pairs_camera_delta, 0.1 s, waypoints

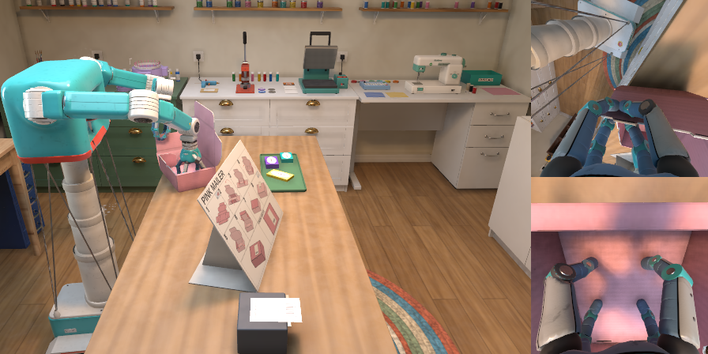R -297 -1 1750, -1 90 43, -96 -13 25, 79, tips 0 -46 123, 46 0 123, 0 46 123, -46 0 123. L -446 -166 1841, -11 99 9, 29 -5 95, 2, tips 0 8 122, 8 0 122, 0 -8 122, -8 0 122. Base. Camera 773, 1 -90 -43

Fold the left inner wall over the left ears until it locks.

R: position x=-1 y=+13 z=+5 rotation rx=-0.2 ry=-0.2 rz=+0.4 thumb thumb_x=+0 thumb_y=+0 thumb_z=+0 index index_x=-7 index_y=+0 index_z=+1 middle middle_x=+0 middle_y=+0 middle_z=-1 ring ring_x=-12 ring_y=+0 ring_z=+1 | L: position x=+22 y=+10 z=-40 rotation rx=+12.6 ry=-2.9 rz=+6.7 grip=-2 thumb thumb_x=+0 thumb_y=-12 thumb_z=-8 index index_x=-20 index_y=-1 index_z=-12 middle middle_x=+0 middle_y=+20 middle_z=-15 ring ring_x=+17 ring_y=-1 ring_z=-11 | base forward=+0 left=+0 turn_left=+0.0
